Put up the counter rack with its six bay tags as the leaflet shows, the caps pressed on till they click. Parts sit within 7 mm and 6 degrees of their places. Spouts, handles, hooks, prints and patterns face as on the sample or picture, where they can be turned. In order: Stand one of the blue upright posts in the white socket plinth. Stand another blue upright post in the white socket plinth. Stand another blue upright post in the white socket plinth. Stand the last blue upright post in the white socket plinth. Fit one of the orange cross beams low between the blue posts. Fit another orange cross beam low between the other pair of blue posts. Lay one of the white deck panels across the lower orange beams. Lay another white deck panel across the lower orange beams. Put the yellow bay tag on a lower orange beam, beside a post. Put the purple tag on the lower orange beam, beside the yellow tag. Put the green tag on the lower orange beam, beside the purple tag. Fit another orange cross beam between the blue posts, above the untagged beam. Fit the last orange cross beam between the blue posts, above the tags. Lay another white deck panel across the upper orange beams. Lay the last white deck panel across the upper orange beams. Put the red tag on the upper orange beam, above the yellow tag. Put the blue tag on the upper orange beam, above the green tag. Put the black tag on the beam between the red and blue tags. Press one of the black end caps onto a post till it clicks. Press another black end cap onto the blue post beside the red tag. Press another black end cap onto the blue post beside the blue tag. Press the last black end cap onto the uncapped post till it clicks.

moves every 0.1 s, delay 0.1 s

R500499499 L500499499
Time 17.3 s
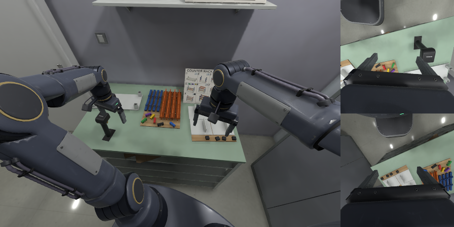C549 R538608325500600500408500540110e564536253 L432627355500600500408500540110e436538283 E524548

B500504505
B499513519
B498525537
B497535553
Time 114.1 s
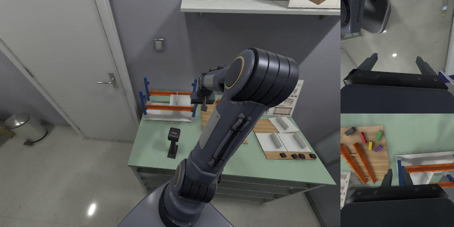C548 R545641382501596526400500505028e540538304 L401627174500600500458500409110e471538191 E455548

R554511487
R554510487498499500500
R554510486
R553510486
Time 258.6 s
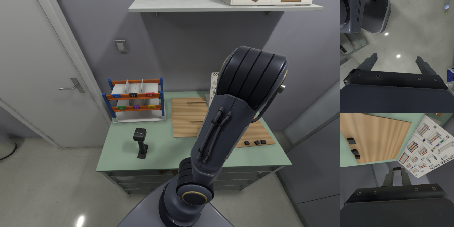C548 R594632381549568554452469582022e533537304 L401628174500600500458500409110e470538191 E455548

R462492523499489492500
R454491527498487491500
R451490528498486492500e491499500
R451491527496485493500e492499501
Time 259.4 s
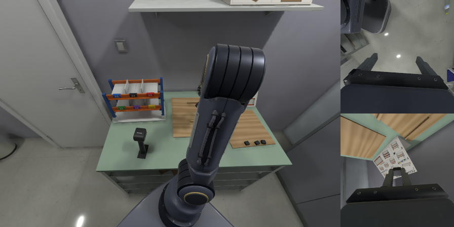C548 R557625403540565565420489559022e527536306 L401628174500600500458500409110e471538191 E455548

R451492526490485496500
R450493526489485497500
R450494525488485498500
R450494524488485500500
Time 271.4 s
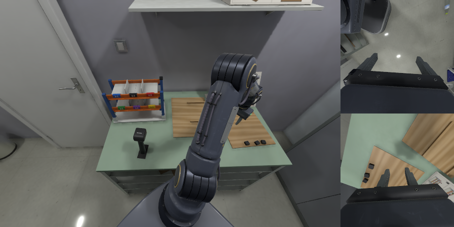C548 R595657370501600505439497579043e544553332 L401628174500600500458500409110e470538190 E455548

R549518476498512500500
R550518476498512501500
R550517476498512501500
R547518477499511501500
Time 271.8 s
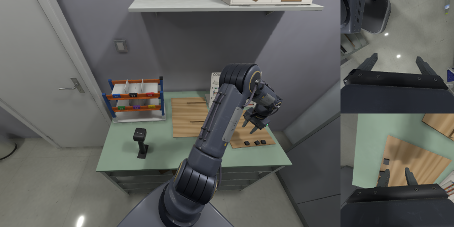C548 R619666359500600501455499589043e556565338 L401627174500600501458500409110e470538190 E455548

R537518481499509500500
R528519486499507500500
R514516493
R504512498
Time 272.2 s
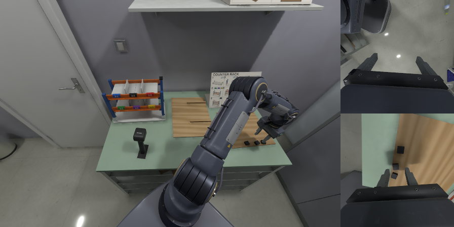C548 R631674353499600500464500593043e566576339 L400627174500600500458500409110e470538190 E455548

R499506500
hold
hold
hold
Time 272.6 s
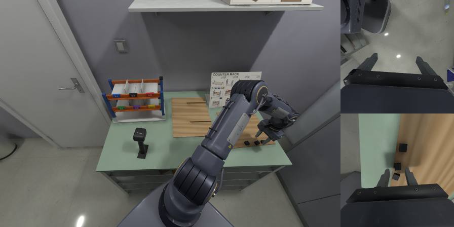C548 R631675354500600500464500593043e566576340 L401627174500600500458500409110e470538190 E455548

hold
hold
hold
R498499500
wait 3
R499502500
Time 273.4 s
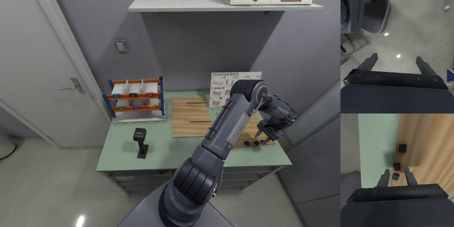C548 R631675354500600500464500593043e566576340 L401627174500600500458500409110e470538190 E455548

R500506500
R500511500
R500514500500501500500
R500516500
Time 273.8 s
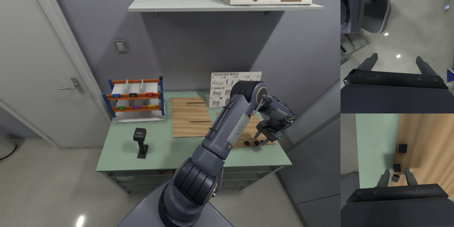C548 R631680354500600500464500593043e567579341 L401627174500600500458500409110e470538191 E455548

R500515500500500500460
R500511499500500500460
R500507499500500500460
hold
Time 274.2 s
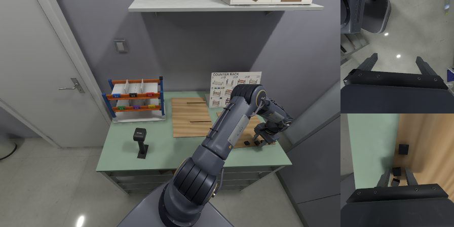C548 R631685354499600500465500594028e568582341 L401627174500600500458500409110e470538190 E455548

R499500500500500499472
hold
hold
hold
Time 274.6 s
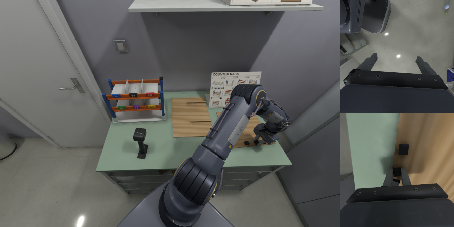C548 R631685354500600500465500594021e568582341 L401627174500600500458500409110e470538191 E455548

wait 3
R499492500
R498484500
R492476502
R483472505500501500500
R470472510500502500500
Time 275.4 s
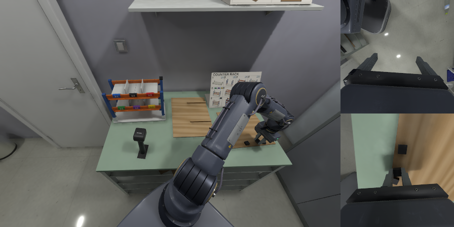C548 R629678355500600500465500594021e564575340 L401627174500600500458500409110e470538190 E455548

R458476513500502501500
R451478516500503500500e464471499
R450478517500503500500
R450479517500503500500
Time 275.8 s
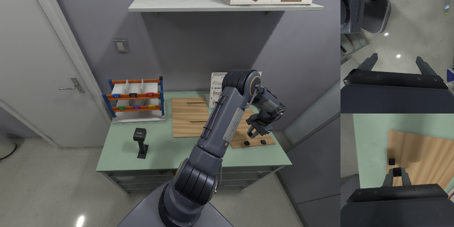C549 R609667362500600500469500595021e550562339 L401627174500600500458500409110e470538190 E455548

R450479516500503501500
R450479516500503501500
R450479516500503500500
R450479516500503500500
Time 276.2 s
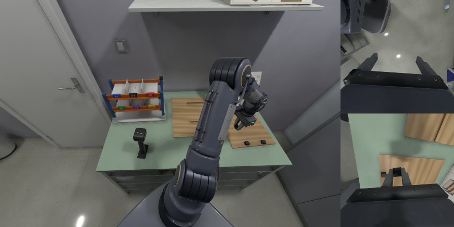C548 R591659368500600501473499596021e537552333 L401627174500600500458500409110e470538190 E455548

R451479516500503500500
R450478517500503500500
R449479517500503500500
R450479517500503500500
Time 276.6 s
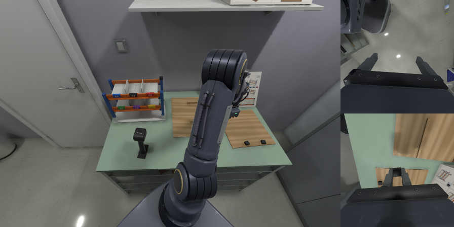C548 R570651375500600501477499597021e530544324 L401627174500600500458500409110e471538190 E455548

R451479517500503501500
R450479517500503501500
R451479516500503500500
R450479517500503500500
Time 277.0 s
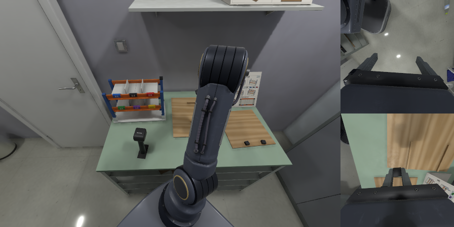C548 R547641383500600501481499598021e527541319 L401627174500600500458500409110e471538190 E455548

R449479517500503500500
R450479517500503500500
R450479516500503500500
R451480516500503501500
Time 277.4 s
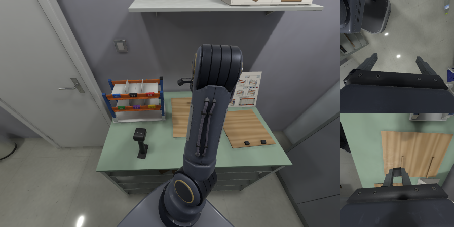C548 R528633389501600500485500599021e521541319 L401627174500600500458500409110e471538190 E455548

R450479517500503501500e475503507
R450479517500503500500
R450479516500503500500
R450479516500503500500
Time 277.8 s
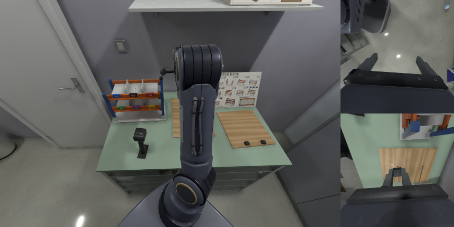C548 R507625396501600500490500599021e511543322 L401628174500600500458500409110e471538190 E455548

R453481516500503500500
R461489513
R473499509501501501500
R488506504501501501500
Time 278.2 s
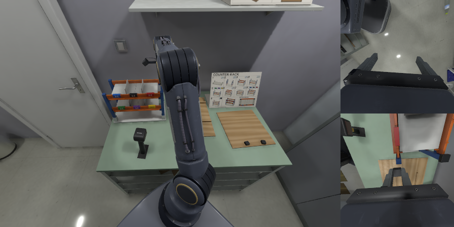C549 R489619402501600500493500600021e502547326 L401628174500600500458500409110e471538190 E455548

R497508501
hold
R501502499
hold
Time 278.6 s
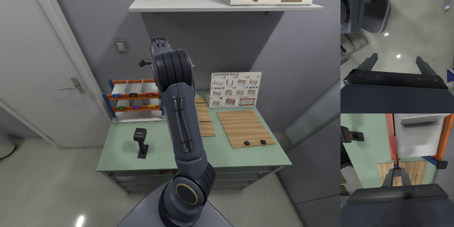C549 R487621403500600501494499600021e501548327 L401628174500600500458500409110e471538190 E455548

hold
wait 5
R502499499
hold
hold
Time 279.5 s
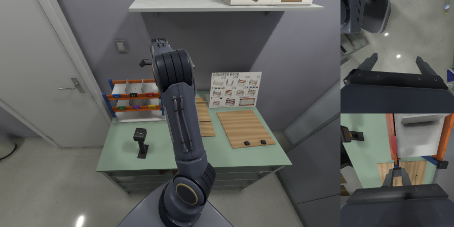C549 R487621403500600501494499600021e501548327 L401628174500600500458500409110e471538190 E455548

hold
R500500499
R499501499
R499503498
R499505498
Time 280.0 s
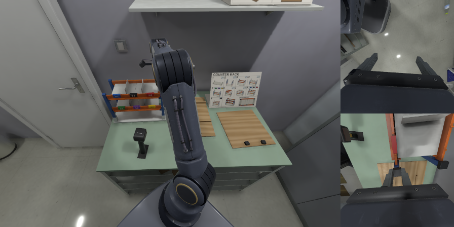C549 R487622403500600501494499600021e501548327 L401628174500600500458500409110e471538190 E455548

R500507499
R500508499
R500507499
R500504499
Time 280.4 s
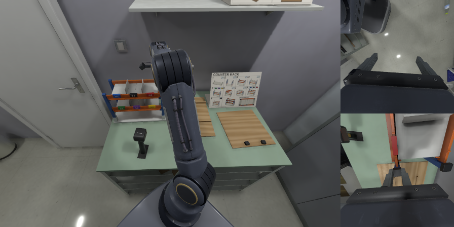C549 R486626402500600501494499600021e500548327 L401628174500600500458500409110e471538190 E455548

R501501500
hold
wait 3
R500503499
R500505499
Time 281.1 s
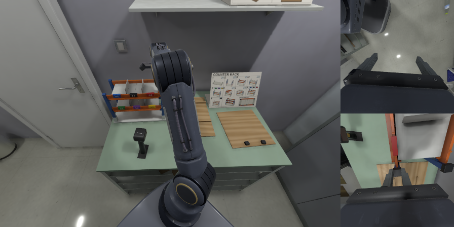C548 R487626403500600501494499600021e500548328 L401628174500600500458500409110e471538191 E455548

R501508499
R501510499
hold
R501509500
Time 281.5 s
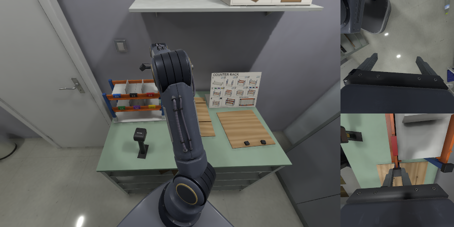C548 R486626403500600501494499600021e500548328 L401628174500600501458500409110e471538191 E455548

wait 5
R501507500
R501505500
R501503500
R501501499500500500517
R501500499
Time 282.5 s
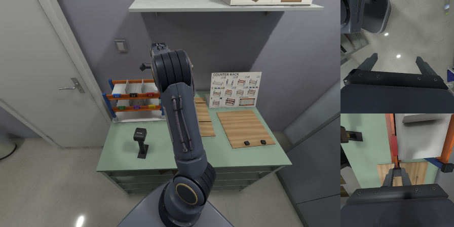C548 R487626403500600501494499600021e500548328 L401628174500600500458500409110e471538191 E455548

hold
hold
hold
hold
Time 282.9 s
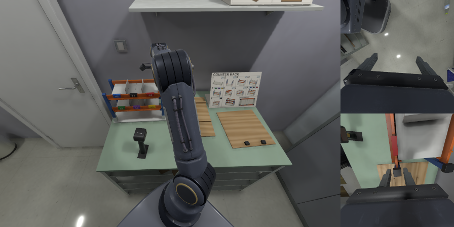C549 R487626402500600501494499600038e500548327 L401628174500600500458500409110e471538190 E455548

R500498499
R500494499
R502488499
R509482496
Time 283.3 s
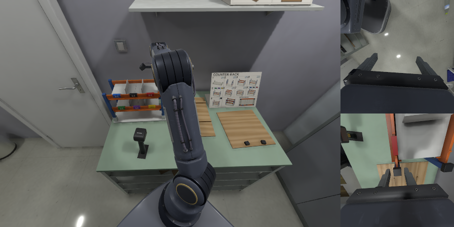C549 R487624402500600501494499600038e501548327 L401628174500600500458500409110e471538190 E455548

R518480492499500500500
R531483486498499500500
R543487482498499500512
R547492480499499501500
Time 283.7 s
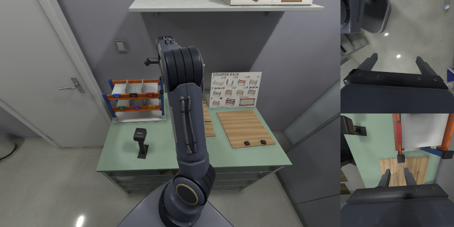C549 R499617397500600499493501600038e509543322 L401628174500600500458500409110e471538190 E455548

R548497480499498501500
R547503480498498500500
R548507481498499500500
R546511481498499500500
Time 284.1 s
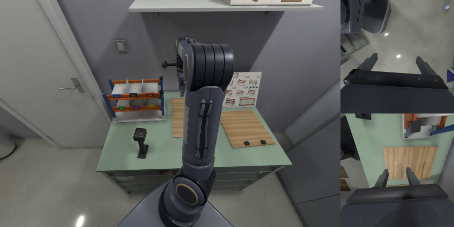C548 R521619388499600497491503600050e522539316 L401628174500600500458500409110e471538190 E455548

R547515480498499500500
R545519481499499501500
R545522481499499501500
R545523481498499500500
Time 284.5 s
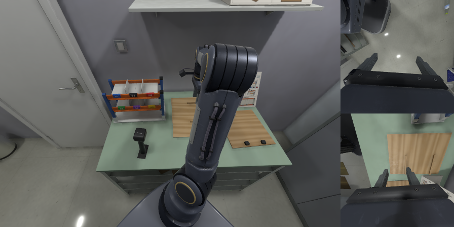C548 R538626382497600495489505599050e529539312 L401628174500600500458500409110e470538191 E455548

R545523481498499500500
R546523481499499500500
R546523481499499500500
R545523481498498501500
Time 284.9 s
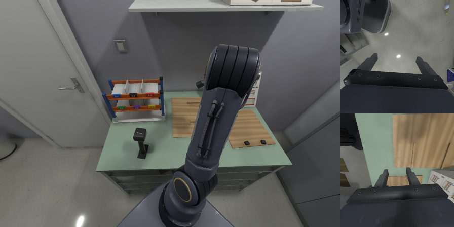C548 R558636374497600493488507599050e530540316 L401628174500600500458500409110e470538191 E455548

R544523481
R545523482499499500500
R545522481499499500500
R543521482499499500500
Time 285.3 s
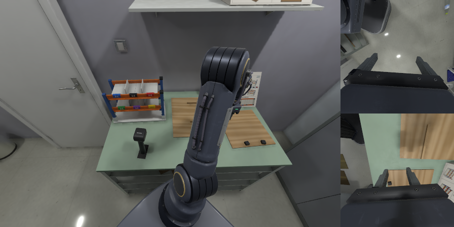C548 R579647365496599490486509599050e532545325 L401628174500600501458500409110e470538190 E455548

R540520483498499500500
R530515488499499500500
R519509492
R509504496
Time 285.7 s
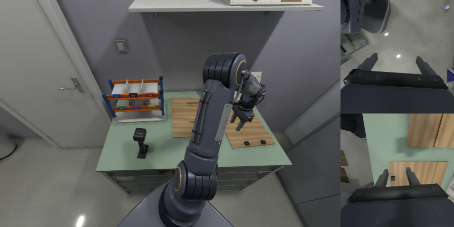C549 R590653360496599489485510598050e536552333 L401628174500600500458500409110e470538190 E455548

hold
R499499500
hold
hold
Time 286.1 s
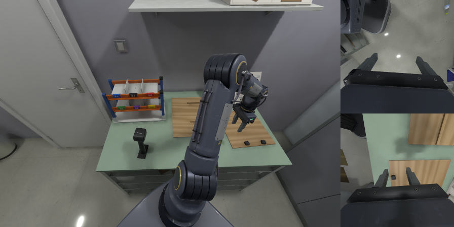C548 R590653360496599489485510598050e537552333 L401628174500600500458500409110e470538190 E455548

hold
hold
hold
R499499500
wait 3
B503503502
B512511509
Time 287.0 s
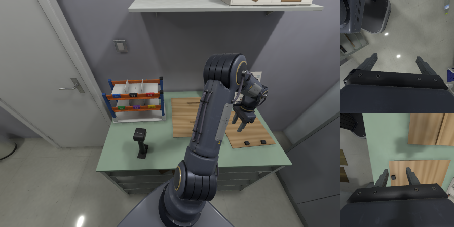C548 R590653360496599489485510598050e536552333 L400627174500600500458500409110e470538190 E455548

B523522518
B533531526
B538536529
B538536529
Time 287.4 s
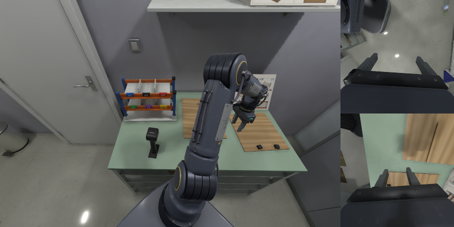C549 R590653360496599489484510598050e536551333 L400628174500600500458500409110e470538190 E455548

B533531526
B522521518
R503501499 B511510509
hold
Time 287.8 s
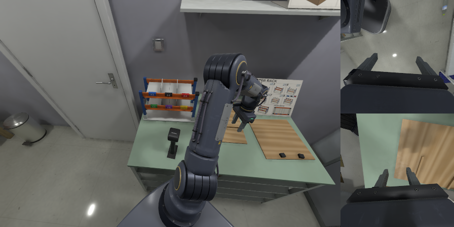C548 R591653360497599489485510598050e538552333 L401628174500600500458501409110e472538190 E455548

hold
R500500500
hold
hold
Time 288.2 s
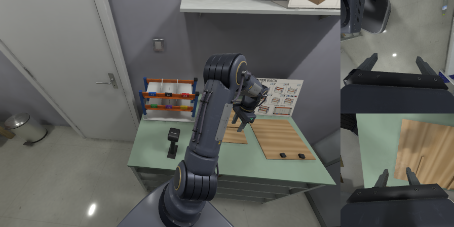C548 R590653360496599489485510598050e536552333 L401628174500600500458500409110e470538190 E455548

hold
hold
R506501497500500500492
R514503494501500500500
R528506489502501499500
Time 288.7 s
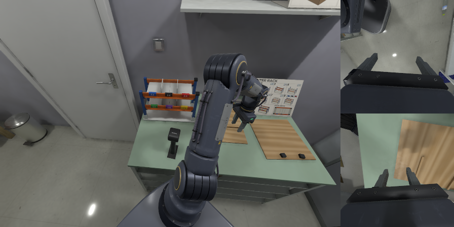C548 R592653360496599489485510598050e538553334 L401628174500600500458500409110e470538190 E455548

R539509485
R546511482502501499500
R548512481503501499500
R550511480503501499500
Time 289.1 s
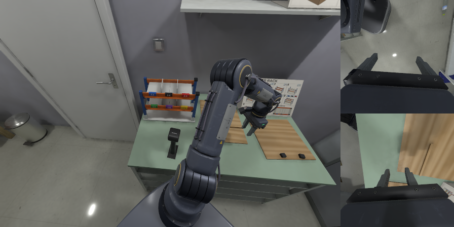C549 R609658353497600492486508599042e548560338 L401628174500600500458500409110e470538190 E455548

R549511481502501499500
R550512480502501499500
R550512480502502499500
R550512480503502498500
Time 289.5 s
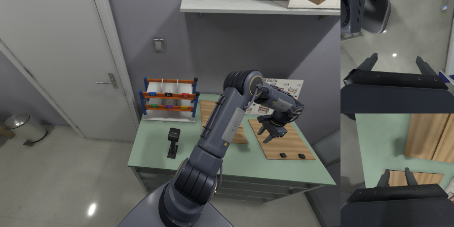C548 R630663345498600495488505599042e564572338 L401628174500600500458500409110e470538190 E455548

R548511481503501498500
R550511480503501499500
R547512482502501499500
R536514486502501499500
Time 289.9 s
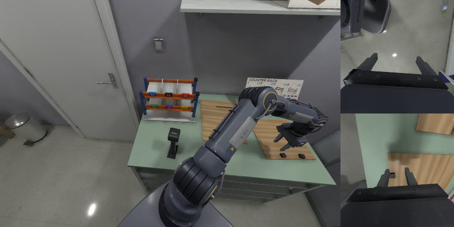C548 R651668337499600498490501599042e580586332 L401628174500600500458500409110e470538191 E455548

R524515490
R512513495
R504510499
R500505501
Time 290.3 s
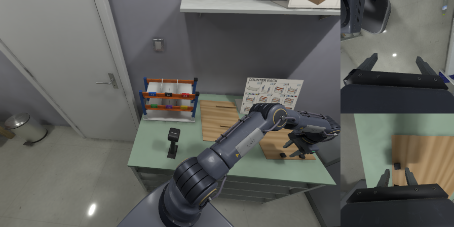C548 R660674334499600500491500600042e586594328 L400628174500600500458500409110e470538191 E455548

R499501500500500499500
hold
hold
hold
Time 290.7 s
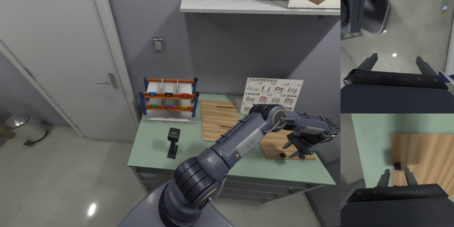C548 R660675334500600500491500600042e586594329 L401628174500600500458500409110e470538191 E455548

hold
hold
R498499500
hold
R499498500
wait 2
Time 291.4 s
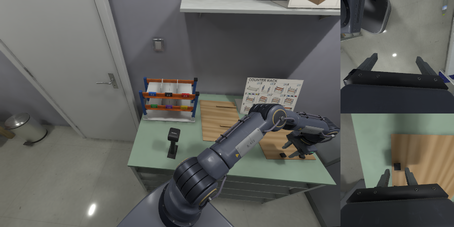C548 R660675334500600500490500600042e585594329 L401628174500600500458500409110e470538191 E455548

R499502500
R499506500500501500500
R499512500
R499515500
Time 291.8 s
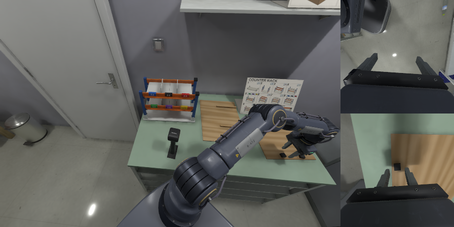C548 R660677334500600500491500600042e586595329 L401628174500600500458500409110e470538191 E455548

R499516500
R499514500501501500460
R499512499500501500460
R500507499500500499460
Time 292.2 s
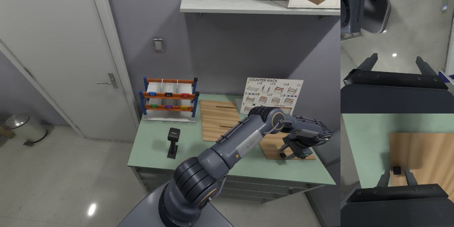C548 R660684334499600500492500600042e587599329 L400628174500600500458500409110e470538191 E455548

hold
R499499500500500500472
hold
hold
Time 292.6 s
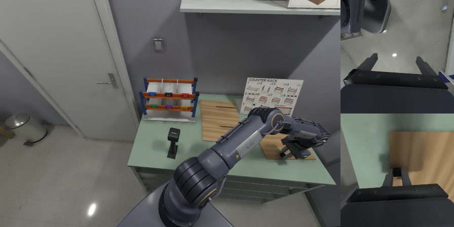C548 R660685334500600500492500600021e587599329 L401628174500600500458500409110e470538191 E455548

hold
hold
R499492500
R498484500
R491476502e490483507
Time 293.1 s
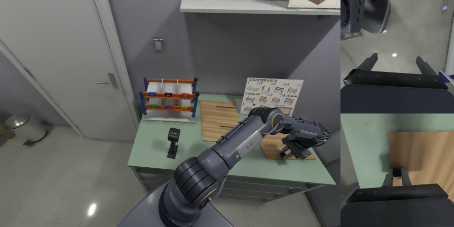C548 R659681334500600500492500600021e586597329 L400628174500600500458500409110e470538191 E455548

R482472506
R469474511500501500500
R457478515
R450481516500501500500
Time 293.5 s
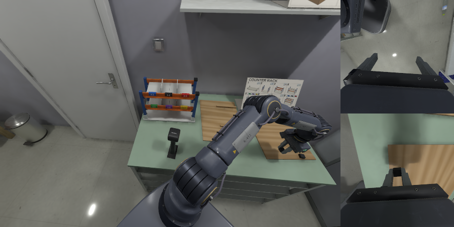C548 R645672339500600500493500600021e576584335 L400627174500600500458500409110e470538191 E455548

R448481517
R449482517
R448482518500501501500
R449482517
